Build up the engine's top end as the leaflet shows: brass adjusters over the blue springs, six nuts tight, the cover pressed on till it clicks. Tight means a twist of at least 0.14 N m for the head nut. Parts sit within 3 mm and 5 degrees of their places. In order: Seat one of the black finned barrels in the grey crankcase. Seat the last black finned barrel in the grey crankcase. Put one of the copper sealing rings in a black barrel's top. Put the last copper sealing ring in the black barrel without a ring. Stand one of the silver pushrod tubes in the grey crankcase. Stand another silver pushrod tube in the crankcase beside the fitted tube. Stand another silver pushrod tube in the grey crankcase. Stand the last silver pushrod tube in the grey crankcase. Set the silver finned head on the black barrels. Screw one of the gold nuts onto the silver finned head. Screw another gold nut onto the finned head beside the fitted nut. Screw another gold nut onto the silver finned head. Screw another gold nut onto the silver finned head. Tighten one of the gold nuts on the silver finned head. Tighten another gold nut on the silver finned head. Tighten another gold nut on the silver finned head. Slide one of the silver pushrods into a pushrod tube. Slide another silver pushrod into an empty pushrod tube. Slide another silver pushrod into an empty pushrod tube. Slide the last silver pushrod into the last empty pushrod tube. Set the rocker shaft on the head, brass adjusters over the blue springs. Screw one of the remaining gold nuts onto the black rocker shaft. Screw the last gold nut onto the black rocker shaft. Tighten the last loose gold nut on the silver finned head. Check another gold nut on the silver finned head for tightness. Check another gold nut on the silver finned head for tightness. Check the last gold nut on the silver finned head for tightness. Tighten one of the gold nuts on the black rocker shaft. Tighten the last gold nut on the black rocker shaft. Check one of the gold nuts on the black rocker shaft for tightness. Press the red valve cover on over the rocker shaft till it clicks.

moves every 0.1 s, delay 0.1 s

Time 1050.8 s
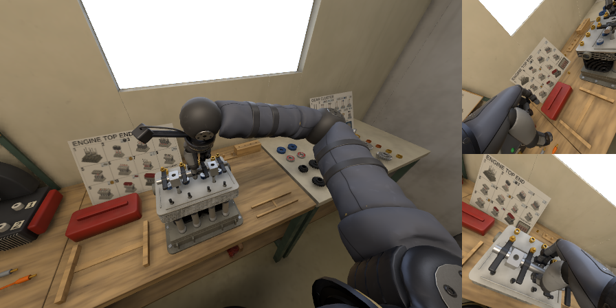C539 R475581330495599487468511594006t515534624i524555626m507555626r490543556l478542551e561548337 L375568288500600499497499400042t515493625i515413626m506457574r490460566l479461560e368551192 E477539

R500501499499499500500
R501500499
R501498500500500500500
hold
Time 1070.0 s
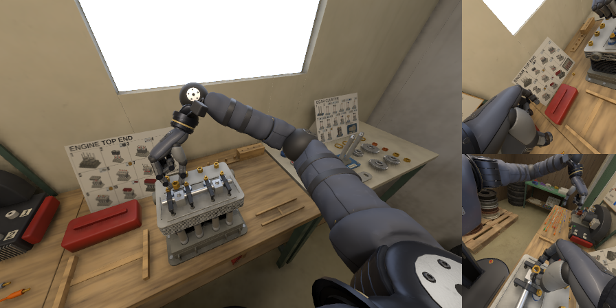C539 R465577317517593467411500454004t516533625i516560626m507545562r490543556l478542551e550563338 L375568289500600499497499400042t515493625i515413626m506457574r490460566l479461560e368551192 E477539

hold
hold
hold
R500500500
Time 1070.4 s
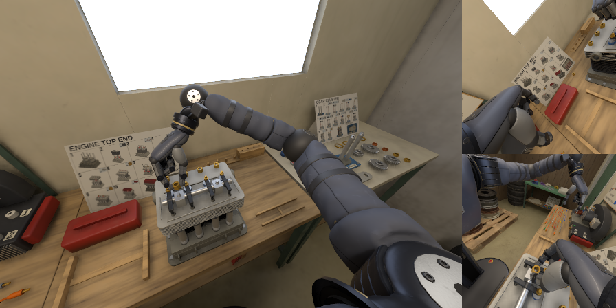C539 R465578317517593467411500454004t516533625i516560626m507545562r490543556l478542551e550563338 L375568289500600499497499400042t515493625i515413626m506457574r490460566l479461560e368551192 E477539

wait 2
R500506498
R501511497
R501511497
R500509499
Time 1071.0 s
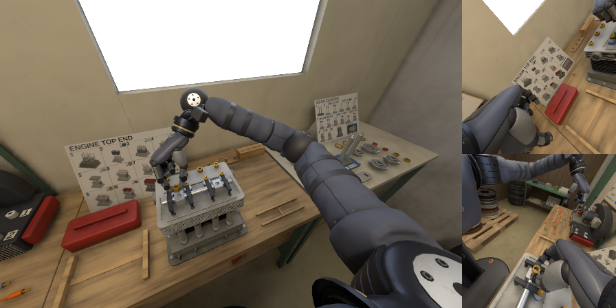C539 R465580316517593467411500454004t516533625i516560626m507545562r490543556l478542551e551565337 L375568289500600499497499400042t515493625i515413626m506457574r490460566l479461560e368551192 E477539

R500508500
R500507500500501500500
R501504500500508500500
R502501500500515500500
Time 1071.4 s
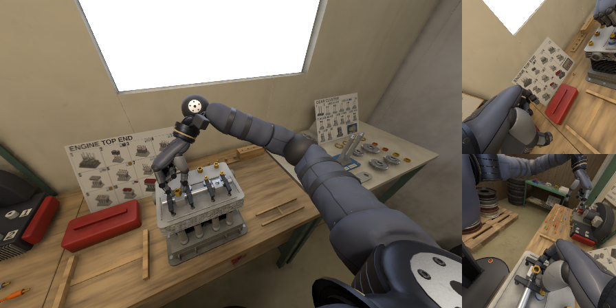C539 R465584316517593466411500455004t516533625i516560626m507545562r490543556l478542551e551567337 L375568289500600499497499400042t515493625i515413626m506457574r490460566l479461560e368551192 E477539

R502501500500518500500
R502501500500519500500
R502501500500519500500e520494499
R502501500500519500500
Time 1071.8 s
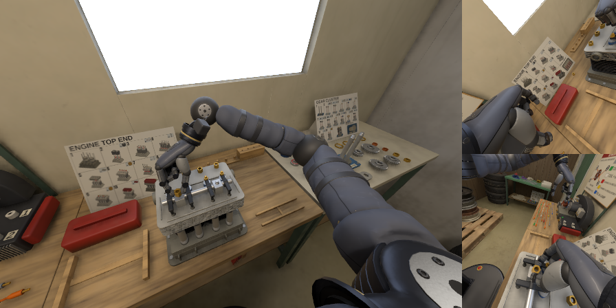C539 R465584316508593463402500478004t516533624i516560626m507545562r490543556l478542551e559567337 L375568289500600499497499400042t515493625i515413626m506457574r490460566l479461560e368551192 E477539

R501501500500519500500
R501501500500518500500
R502501500500518500500
R501501500500519500500
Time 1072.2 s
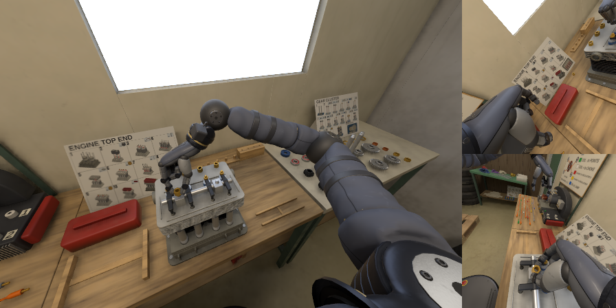C539 R466583316498593463400500505004t516533624i516560626m507545562r490543556l478542551e567564336 L375567289500600499497499400042t515493625i515413626m506457574r490460566l479461560e368551192 E477539

R501501500500519500500
R502501500500519500500
R501501500500519500500
R501501500500519500500
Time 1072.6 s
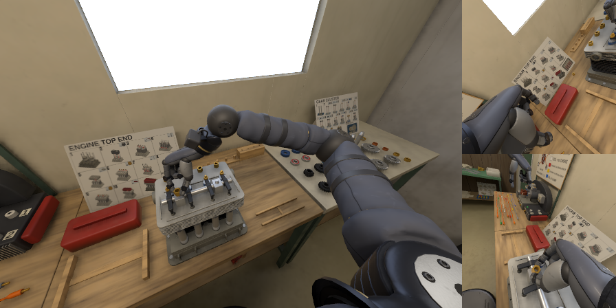C539 R466583316487593465406500533004t516533624i516560626m507545562r490543556l478542551e572562335 L375567289500600499497499400042t515493625i515413626m506457574r490460566l479461560e368551192 E477539

R501501499500519500500
R501501499500519499500
R501501500500518499500
R501501499500518499500e496493502
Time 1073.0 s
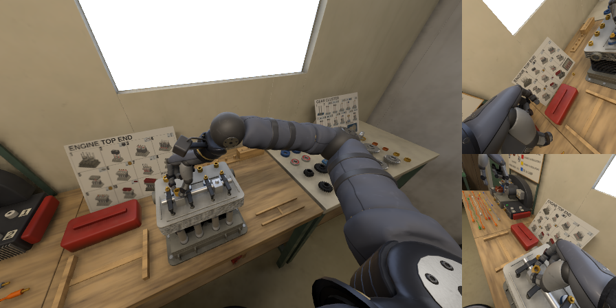C539 R466583316479593469417500555004t516533624i516560626m507545562r490543556l478542551e573559335 L375567289500600499497499400042t515493625i515413626m506457574r490460566l479461560e368551192 E477539

R501501499500519500500 Le500498499
R500501499500519500500
R500501499500519499500
R500501500500517499500t500509497i501491497
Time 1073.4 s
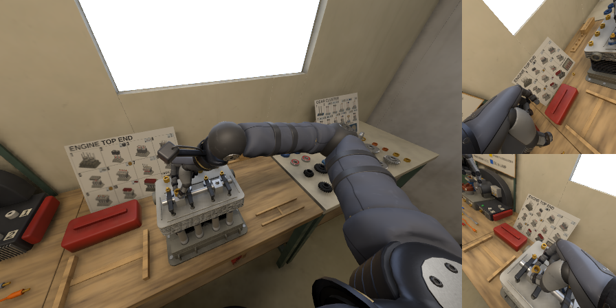C539 R466584316470592476437500578004t516533624i516560626m507545562r490543556l478542551e570557336 L375568289500600499497499400042t515493625i515413626m506457574r490460566l479461560e368551192 E477539

R500501500500511500500t500503499i500497499
Rt500499500i500501500
Rt501499500i500503500
Rt501497500i500503500
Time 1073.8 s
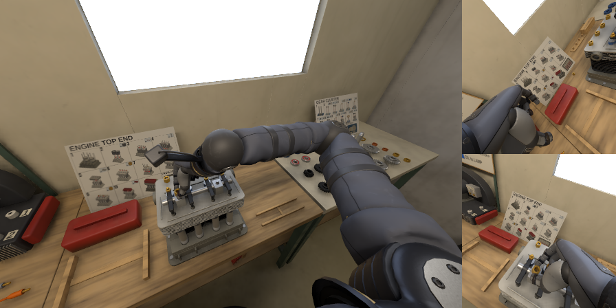C539 R466584316467592482452500588006t515532625i516561626m507545562r490543556l478542551e567556337 L375568289500600499497499400042t515493625i515413626m506457574r490460566l479461560e368552192 E477539

hold
hold
Rm500500502r500499502l500499501
Rt499500500i499500500m500499507r500498506l501498505
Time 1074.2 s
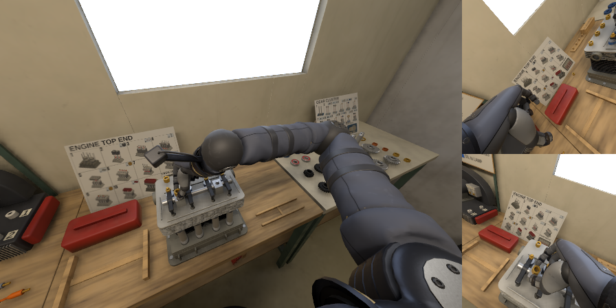C539 R466584316467593481451500587011t516529625i516564626m507545562r490543556l478542551e567556337 L375568289500600499497499400042t515493625i515413626m506457574r490460566l479461560e368551192 E477539

Rm500499505r500499504l500499504
Rt499501500m500499507r500497504l500499502
Rm500500505r500498504l501498503
Rm499500505
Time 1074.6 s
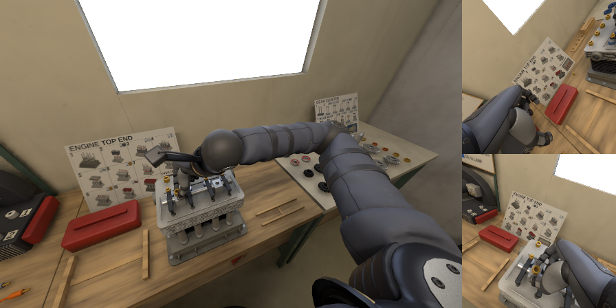C539 R466584316467593481451500587009t515529625i515564626m507543570r490540562l478540555e566556337 L375568289500600499497499400042t515493625i515413626m506457574r490460566l479461560e368551192 E477539

R500499500501500499500
R499499499504500493500r500500502l500500501
R498499499507500488500m500500501
R497499498508500485500r500501501l500501501
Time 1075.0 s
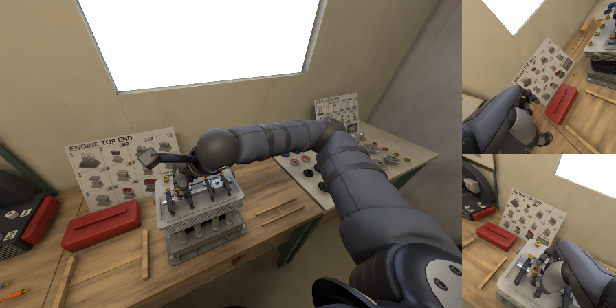C539 R466584315473595485451500587009t515530625i515564626m506543574r490539565l479538558e564554337 L375568288500600499497499400042t515493625i515413626m506457574r490460566l479461560e367551192 E477539

R497499498509500484500r500501501
R497500498509500485500l500501501
R498500500508500486500
R502500507505498491500
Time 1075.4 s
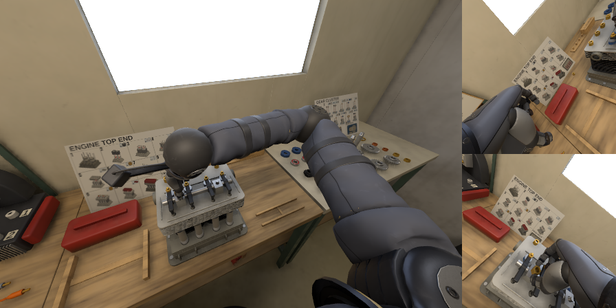C539 R466584315495600497451500587009t515530625i515564626m506543574r490540566l479539559e551546338 L375568289500600499497499400042t515493625i515413626m506457574r490460566l479461560e368551192 E477539

R503500512502497497500
R494500504500496500500
R483500492500496500500
R488500483500496500500t502505499e484495498
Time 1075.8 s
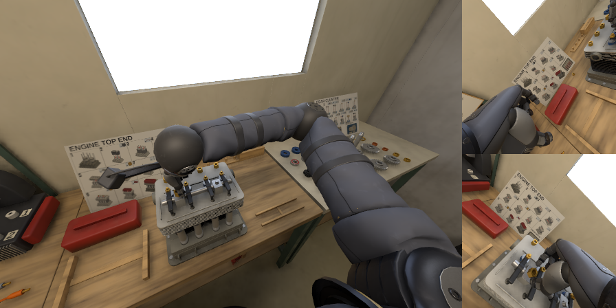C539 R464584317501600500447500585014t512525625i515564626m506543574r490540566l478539559e547544337 L375568288500600499497499400042t515493625i515413626m506457574r490460566l479461560e367552192 E477539

R502500482500496501500t504507499
R517500494500496501500
R524500510500496500500t501500500
R513500520500497500500t500499500
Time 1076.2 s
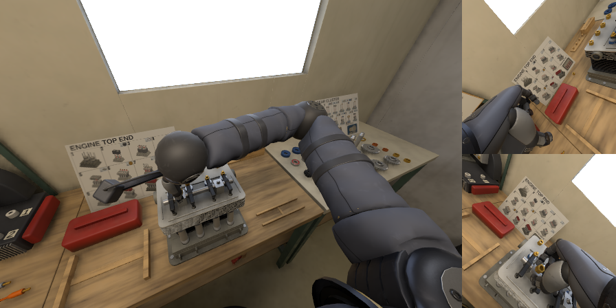C539 R467584313500600501442499582010t515531624i515568626m506543574r490540566l479539559e548543337 L375568289501600499497500400042t515493625i515413626m506457574r490460566l479461560e369551193 E477539

R496500518499496500500i500495499
R481500503500496500500i500499499
R477500487500496500500
R489500479500496500500
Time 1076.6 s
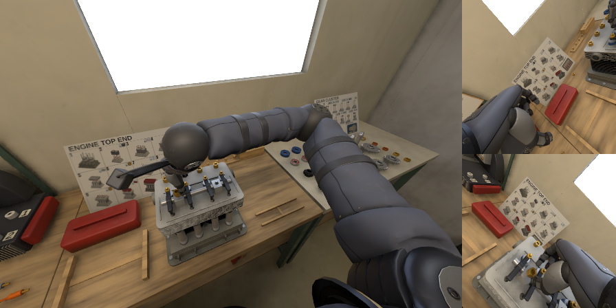C539 R464584317501600500438500578012t509526624i515564625m506543574r490540566l479539559e551545337 L375568288500600499497499400042t515493625i515413626m506457574r490460566l479461560e367551192 E477539

R505500482500496500500t508506500
R519500498500496500500e521498500
R522500514500496501500t501501500
R510500520500497500500t499500500i499498500
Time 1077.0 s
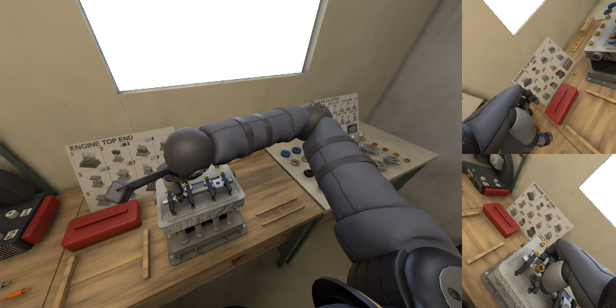C539 R467584314500600501433500574011t516530625i515568626m506544574r490540566l479539559e552545338 L375568289500600499497500400042t515493625i515413626m506457574r490460566l479461560e368552192 E477539

R494500516499497500500
R482500501500496500500
R479500485500496500500
R492500479500496500500
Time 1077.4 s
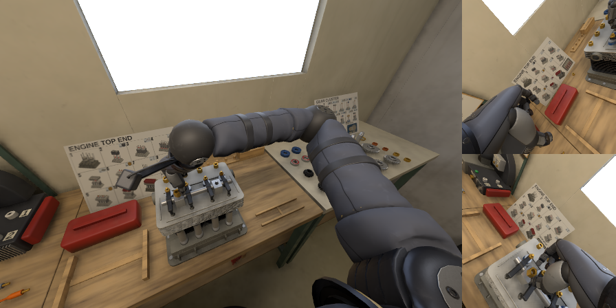C539 R464584317500600500429500570012t510526625i515564625m506543574r490540566l479539559e554546337 L375568288500600499497499400042t515493625i515413626m506457574r490460566l479461560e367551192 E477539

R507500483500496500500t507506499
R519500500500496500500
R520500516500496501500t501501500
R508501522500497500500t499499500
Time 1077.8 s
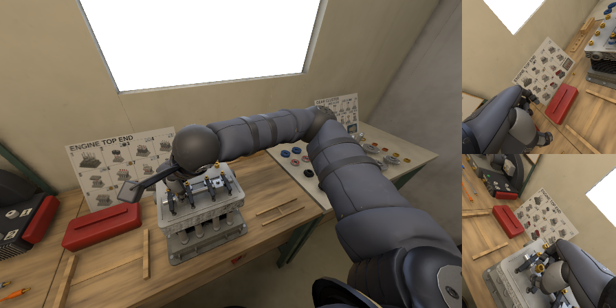C539 R467584314500600500425500566011t516530624i515568626m506543574r490540566l479539559e555546338 L375568289500600499497500400042t515493625i515413626m506457574r490460566l479461560e368551193 E477539

R492501516500496500500
R481500498500496500500
R481500482500496500500e478493500
R495499478500496500500t503501500e490495500
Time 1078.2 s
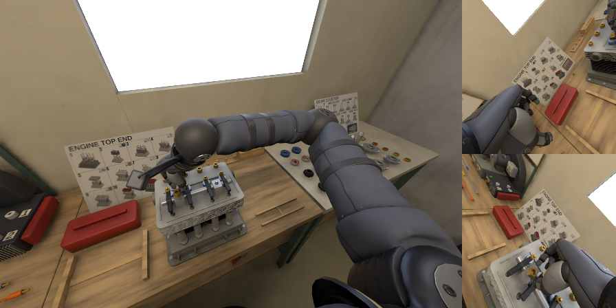C539 R464584317500600500421500561013t510526624i515564625m506543574r490540566l479539559e556548337 L375568288500600499497499400042t515493625i515413626m506457574r490460566l479461560e367551192 E477539

R510499484500496500500t507506500e507499500
R519500503500497500500
R518500519500497500500t500501500
R505501522500496500500
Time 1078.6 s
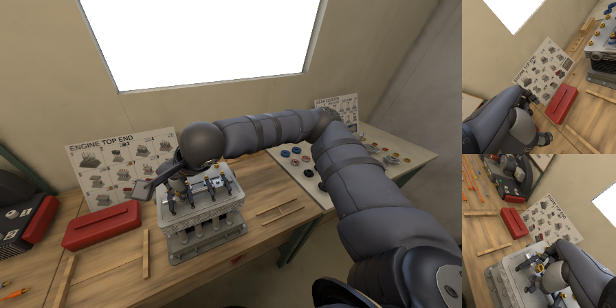C539 R468584314500600501418500557011t516529625i515569626m506543574r490540566l479539559e558547338 L375568289500600499497500400042t515493625i515413626m506457574r490460566l479461560e368552193 E477539

R490501514500496500500
R482500497500496500500
R483500481500496500500
R497499478500496500500
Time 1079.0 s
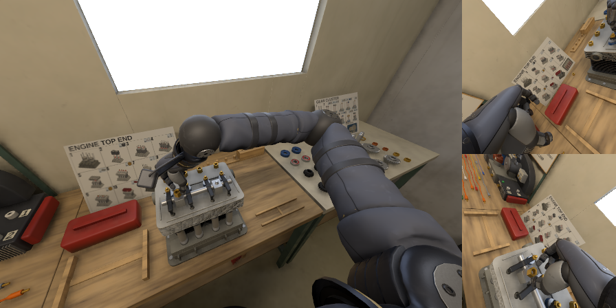C539 R464584317501600500414500552013t510526625i515564625m506543574r490540566l479539559e558549337 L375568288500600499497499400042t515493625i515413626m506457574r490460566l479461560e368551192 E477539

R511499485500496501500t506506499
R518500504500497500500
R516500520500497500500t501501500
R503501523500497500500
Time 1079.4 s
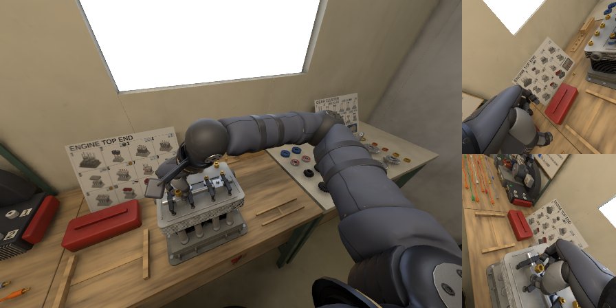C539 R468584314500600501411500547011t515530624i515569626m506543574r490540566l479539559e561549338 L375568289500600500497500400042t515493625i515413626m506457574r490460566l479461560e368552193 E477539

R489501514500496500500
R482500494500496500500e482497502
R485500479500496500500e480494501
R500499478500496500500t502501500
